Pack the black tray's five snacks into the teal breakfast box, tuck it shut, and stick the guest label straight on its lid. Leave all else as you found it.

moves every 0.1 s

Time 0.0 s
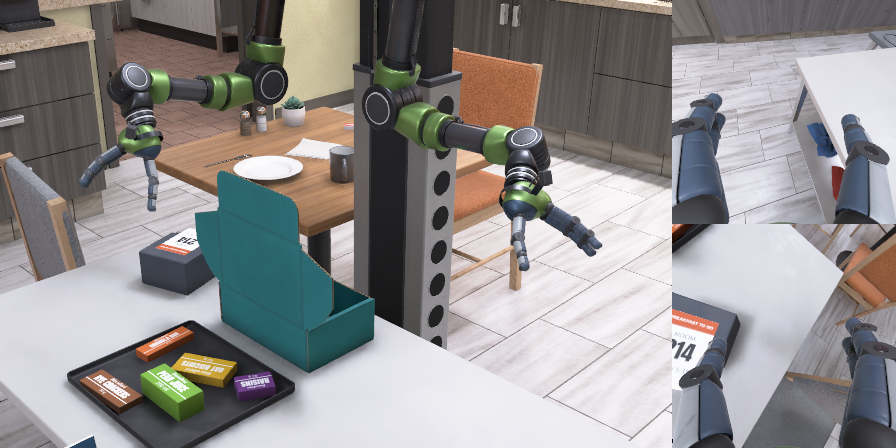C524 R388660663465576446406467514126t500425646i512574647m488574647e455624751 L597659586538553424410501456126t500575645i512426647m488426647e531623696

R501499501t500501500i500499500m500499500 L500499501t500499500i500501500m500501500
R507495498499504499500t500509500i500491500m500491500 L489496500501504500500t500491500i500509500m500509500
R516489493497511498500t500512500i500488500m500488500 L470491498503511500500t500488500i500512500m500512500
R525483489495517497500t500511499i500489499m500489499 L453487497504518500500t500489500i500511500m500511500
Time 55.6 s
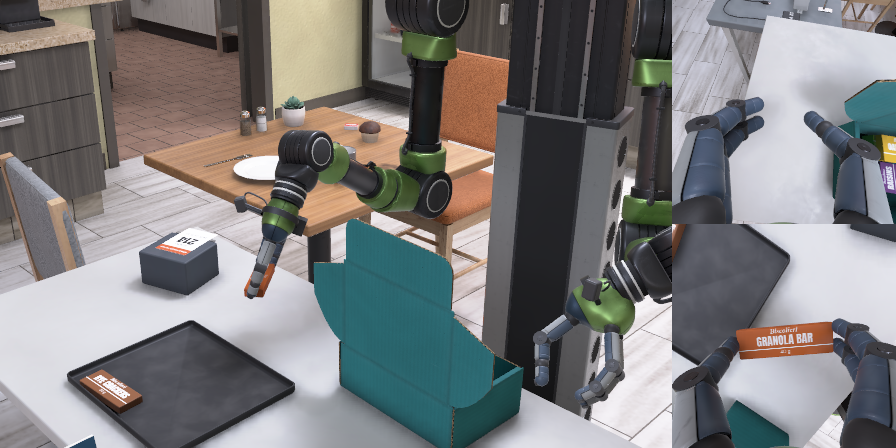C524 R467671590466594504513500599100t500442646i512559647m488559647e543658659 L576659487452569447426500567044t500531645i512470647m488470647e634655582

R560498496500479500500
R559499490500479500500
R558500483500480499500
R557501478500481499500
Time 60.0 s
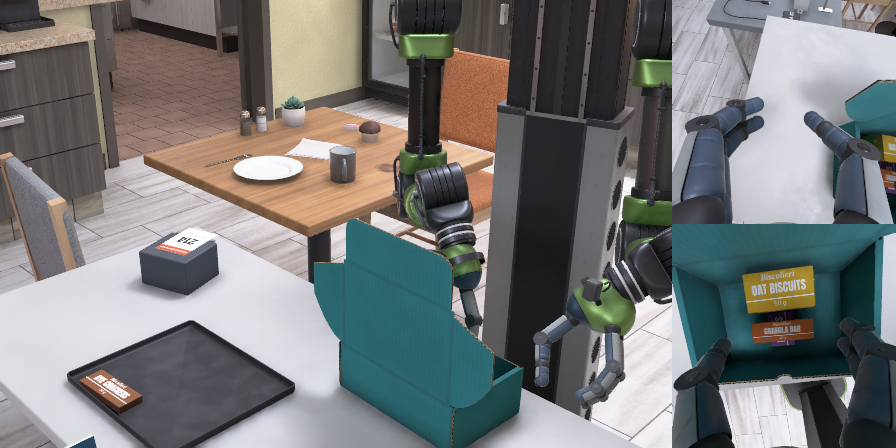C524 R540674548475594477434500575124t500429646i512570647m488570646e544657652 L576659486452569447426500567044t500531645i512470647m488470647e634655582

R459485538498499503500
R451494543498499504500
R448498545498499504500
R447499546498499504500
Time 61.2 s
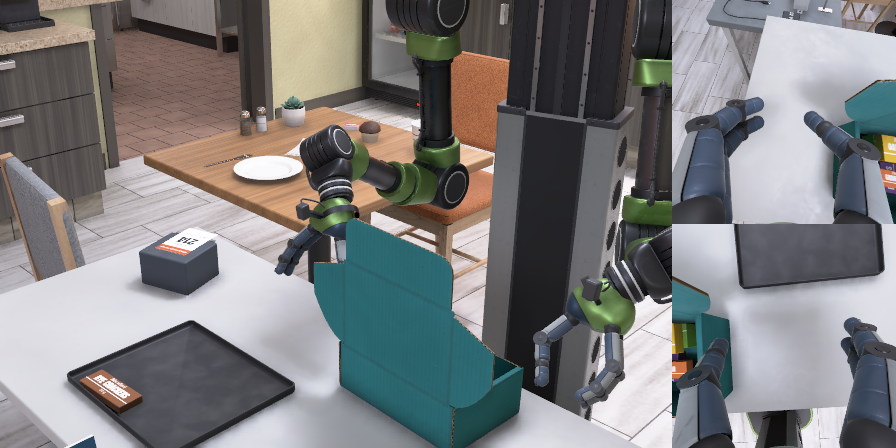C524 R488671584466588468431499572126t500427646i512572647m488572646e553657667 L576659487452569447426500567044t500531645i512470647m488470647e634655581

R445503502498499505500
R444504496498499505500
R444505489498499504500
R444506483498499504500
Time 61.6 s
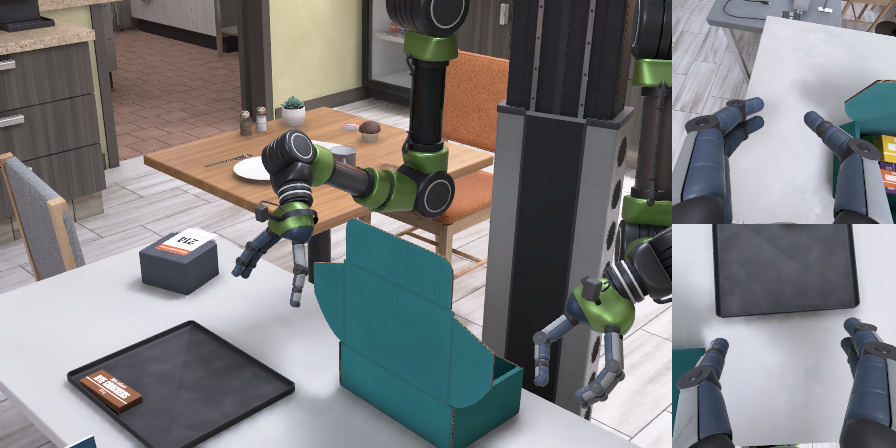C524 R468672583462586465430498571126t500427646i512572647m488572646e543658658 L576659487452569447426500567044t500531645i512470647m488470647e634655581

R444506476497499504500
R444506471497499504500
R444506466497499504500
R444507464497498504500
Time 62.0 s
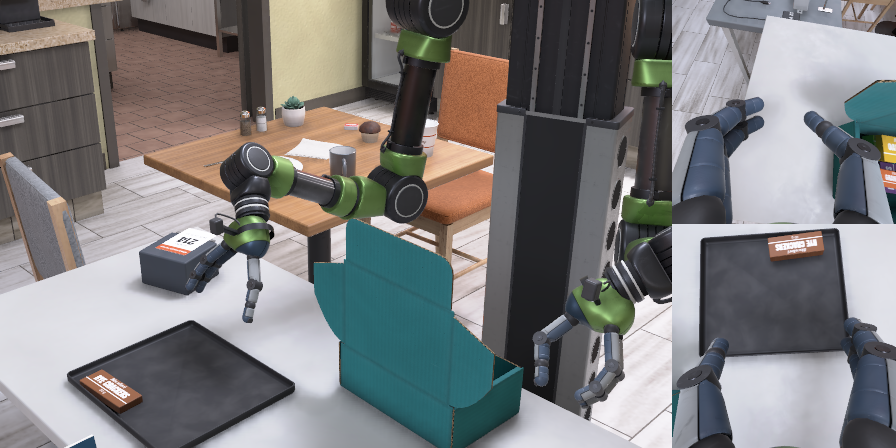C524 R451674575460584463429497570126t500427646i512572647m488572646e528656649 L576659487452569447426500567044t500531645i512470647m488470647e634655582

R445508462497498505500
R445507462497499505500
R445507461497499505500
R444507461497499504500
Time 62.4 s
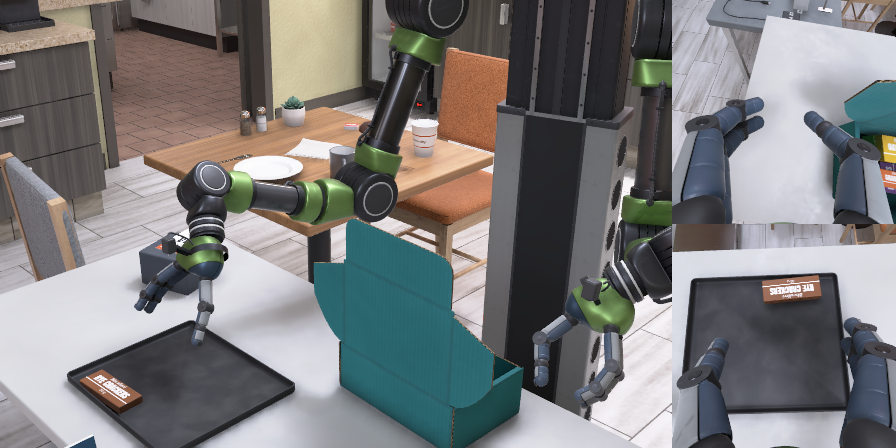C524 R429678560456580459427496569126t500427646i512572647m488572646e513650640 L576659487452569447426500567044t500531645i512470647m488470647e634655582

R444507461497498504500
R448507464498499504500
R464504475498499503500
hold
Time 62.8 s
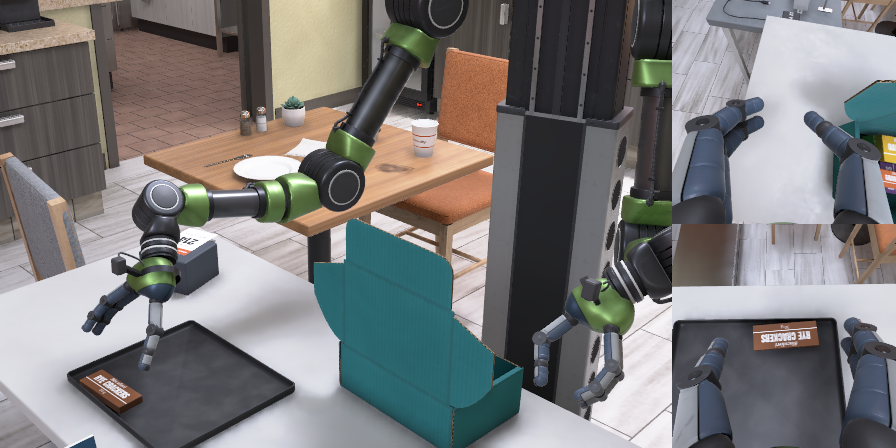C524 R413680548454577456426495568126t500427646i512572647m488572646e497640630 L576659487452569447426500567044t500531645i512470647m488470647e634655582

R496499497
hold
hold
hold
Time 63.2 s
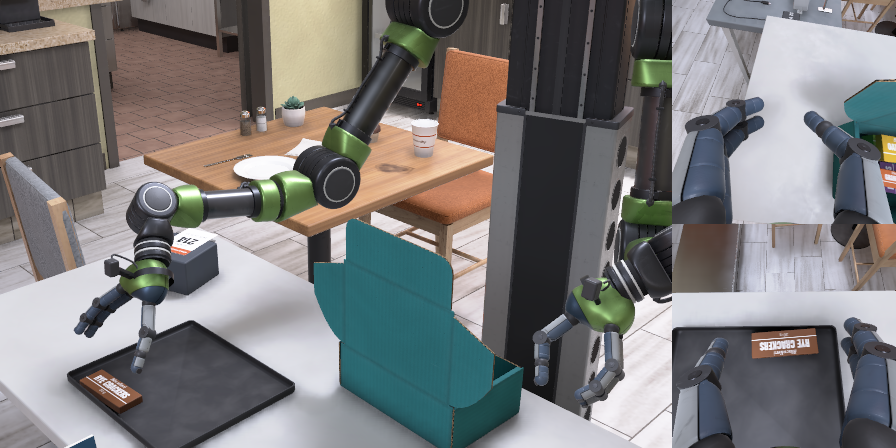C524 R410680546454576455426495567126t500427646i512572647m488572646e496639629 L576659487452569447426500567044t500531645i512470647m488470647e634655582

hold
hold
R502499500
hold
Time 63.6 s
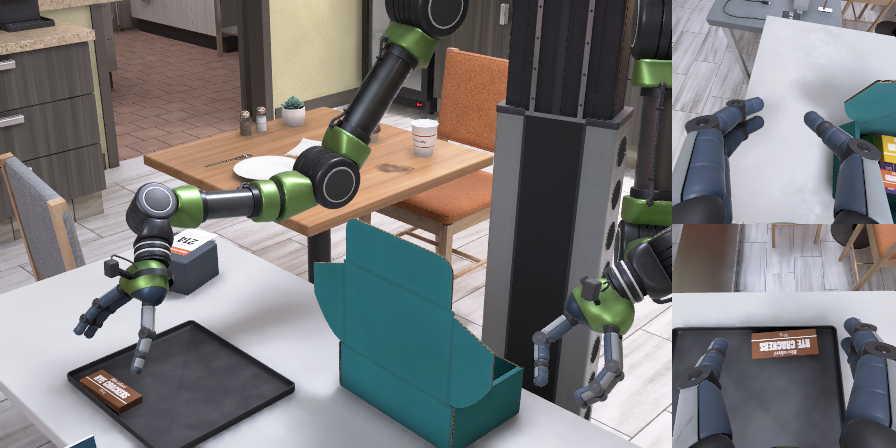C524 R410680546454576455426495567126t500427646i512572647m488572646e496639629 L576659487452569447426500567044t500531645i512470647m488470647e634655582

R502499500
hold
hold
R498513498
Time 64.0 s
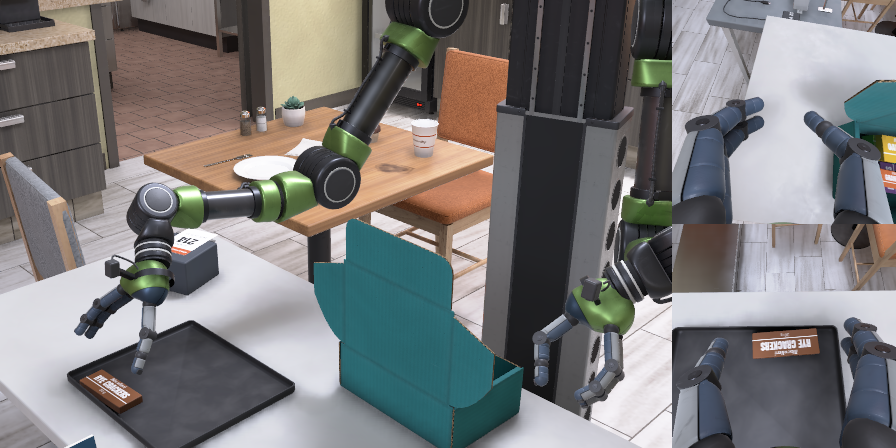C524 R410680546454576455426495567126t500427646i512572647m488572646e496639629 L576659487452569447426500567044t500531645i512470647m488470647e634655582

R495527496
R494536495500499500500
R494535495
R496531496
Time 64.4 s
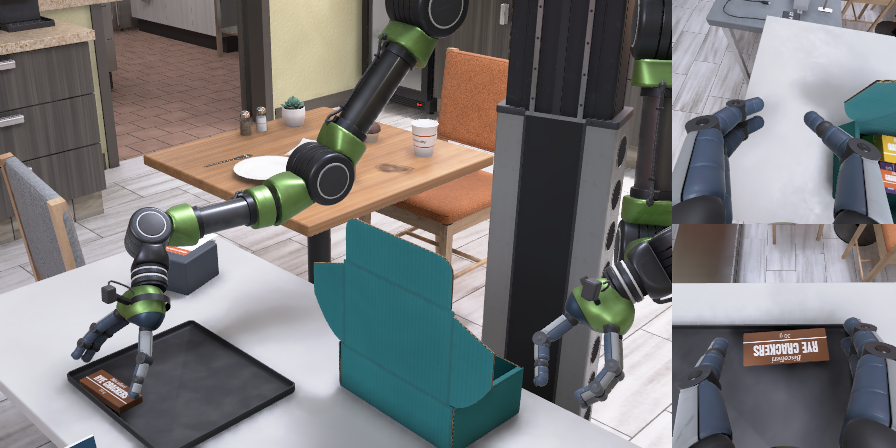C524 R408692544454577455426495567126t500427646i512572647m488572646e493636627 L576659487452569447426500567044t500531645i512470647m488470647e634655582

R497525498t500503500i500496500m500495500
R499516499t500511500i500488500m500487500
R500508500t500511500m500489500
Rt500501500i500499500m500499500
